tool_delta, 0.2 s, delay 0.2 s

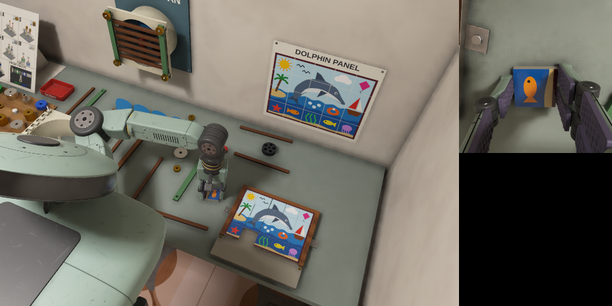R -12 1018 708, 0 100 0, -99 0 13, 44. Base. Camera 1040, 3 76 65, 100 -4 0

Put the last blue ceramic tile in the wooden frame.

R524481454501500476494
